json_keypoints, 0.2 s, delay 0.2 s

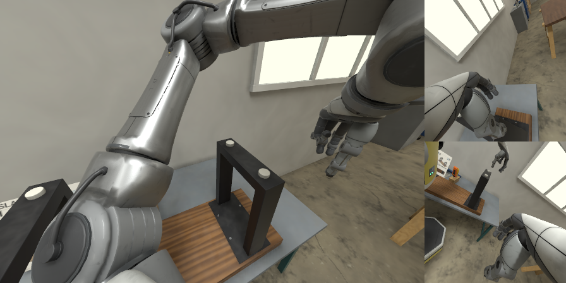R 335 -457 1163, 0 0 -100, 59 81 0, 68, tips 12 8 134, 24 93 135, 7 93 135, -12 94 131. L 467 56 1231, 0 1 -100, -94 -35 -1, 64, tips 12 -10 134, 26 -91 135, 7 -91 135, -11 -43 71. Base. Head 45 30. Camera 116 61 1415, 61 61 -50, 71 -71 0
{"right": {"points": [334.5, -457.8, 1283.3, 308.5, -492.9, 1163.1, 360.9, -421.6, 1163.5], "thumb": [11.7, 8.3, 133.7], "index": [24.5, 93.0, 135.4], "middle": [6.8, 93.1, 135.4], "ring": [-11.9, 93.6, 131.1]}, "left": {"points": [467.1, 54.9, 1350.8, 427.9, 41.5, 1230.6, 506.9, 70.7, 1231.1], "thumb": [12.0, -10.4, 133.7], "index": [26.0, -90.7, 135.4], "middle": [6.6, -91.1, 135.3], "ring": [-10.6, -43.2, 70.8]}, "base": [0.0, 0.0, 0.000], "head": [0.784, 0.523]}

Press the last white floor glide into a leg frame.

{"right": {"points": [335.8, -457.8, 1282.8, 309.8, -492.9, 1162.7, 362.1, -421.6, 1163.0], "thumb": [12.1, 8.9, 133.7], "index": [24.5, 92.4, 135.1], "middle": [6.8, 92.9, 135.4], "ring": [-11.9, 93.8, 131.2]}, "left": {"points": [462.6, 9.9, 1360.9, 421.6, -1.8, 1240.9, 503.5, 20.6, 1240.8], "thumb": [11.9, -10.4, 133.7], "index": [25.9, -90.9, 135.4], "middle": [6.6, -90.7, 135.3], "ring": [-10.6, -43.0, 70.1]}}
